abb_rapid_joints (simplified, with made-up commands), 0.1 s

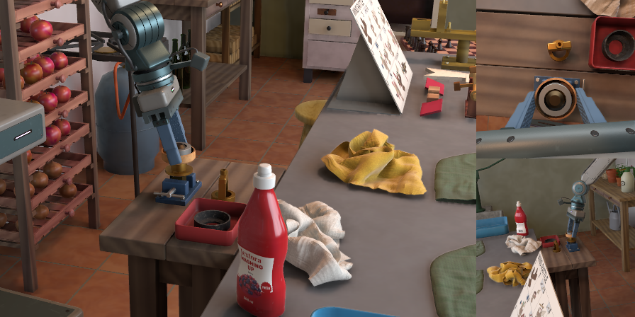R joints -5 29 -12 106 22 30 143, 611 -14 82, 28 7 -96, 27 -96 1, 57. Torso joints 358. Camera 1193 -1163 565, -35 86 -36, 92 38 2
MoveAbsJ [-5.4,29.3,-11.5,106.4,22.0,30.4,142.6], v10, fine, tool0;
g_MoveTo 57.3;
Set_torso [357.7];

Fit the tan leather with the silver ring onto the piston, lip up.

MoveAbsJ [-5.0,30.8,-10.9,106.8,22.8,28.7,141.7], v150, fine, tool0;
g_MoveTo 51.8;
